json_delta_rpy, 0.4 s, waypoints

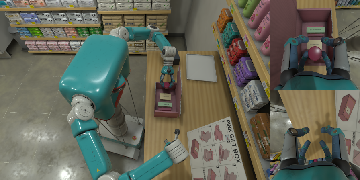R 473 -281 1032, 0 22 -98, 69 -70 -16, 44, tips 0 -29 123, 29 0 123, 0 29 123, -29 0 123. L 382 139 989, 13 -67 -73, -61 -64 47, 52, tips 0 30 123, 31 0 123, 0 -36 124, -36 0 124. Base. Camera 388 -497 1891, -19 51 -84, 96 27 -5

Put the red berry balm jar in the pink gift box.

{"right": {"position": {"x": -0.2, "y": 0.1, "z": 0.1}, "grip": 0.36, "thumb": {"thumb_x": 0.0, "thumb_y": -0.5, "thumb_z": -0.4}, "index": {"index_x": 0.6, "index_y": 0.0, "index_z": 0.3}, "middle": {"middle_x": 0.0, "middle_y": 0.1, "middle_z": 0.0}, "ring": {"ring_x": -0.9, "ring_y": 0.0, "ring_z": -0.3}}, "left": {"position": {"x": 8.0, "y": -38.1, "z": -53.6}, "rotation": {"roll": -0.5, "pitch": -0.1, "yaw": 0.0}, "grip": 0.30, "thumb": {"thumb_x": 0.0, "thumb_y": 0.2, "thumb_z": 0.1}, "index": {"index_x": 0.3, "index_y": 0.0, "index_z": 0.1}, "middle": {"middle_x": 0.0, "middle_y": 26.1, "middle_z": -9.1}, "ring": {"ring_x": 27.1, "ring_y": 0.0, "ring_z": -9.1}}, "base": {"forward": 0.1, "left": 0.0, "turn_left": 0.0}}
